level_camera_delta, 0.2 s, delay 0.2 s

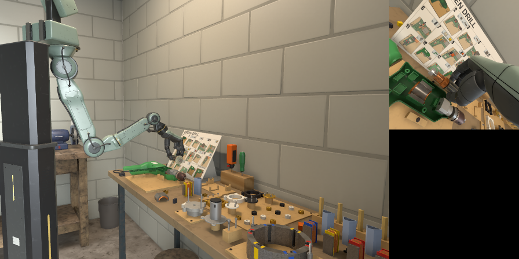R -112 298 1548, 13 98 -13, 82 -3 57, 27, tips 19 32 149, 31 77 150, 7 77 149, -13 52 67. Base. Camera 431, 0 9 100, 100 -1 0

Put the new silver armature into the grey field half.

R451526531499499503485t503533489i497484494m499487495r500500500 B500500500
